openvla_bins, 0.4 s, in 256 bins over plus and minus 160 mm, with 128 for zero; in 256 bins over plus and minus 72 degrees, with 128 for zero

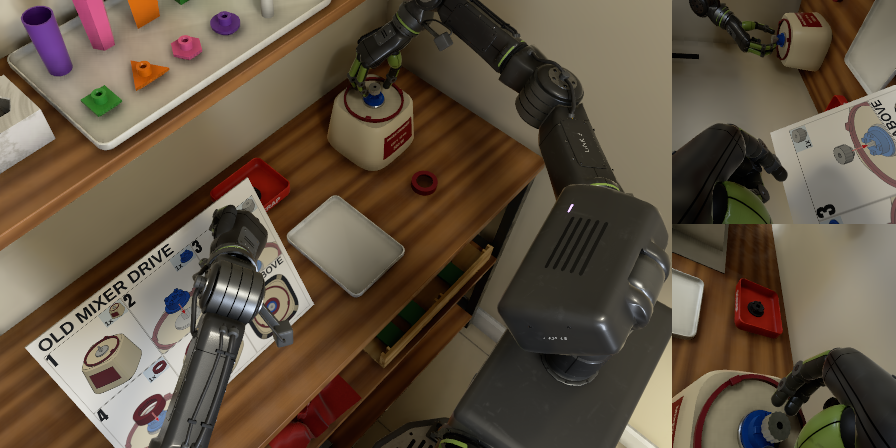R 80 -283 1357, -3 55 84, -95 24 -20, 34, tips 15 22 124, 24 71 125, 7 71 125, -10 40 66, -22 39 60. L -174 35 990, -59 9 80, -53 70 -47, 30, tips 15 -15 124, 15 -78 126, 7 -43 74, -10 -40 66, -21 -39 60. Base. Camera 1144, 1 -55 -84

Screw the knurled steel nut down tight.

127 128 129 128 128 128 90 128 128 128 128 128 128 128 128 128 128 128 128 128 128 128 128 128 128 128 128 128 81 128 128 128 128 128 128 128 128 128 128 128 128 128 128 128 128 128 128
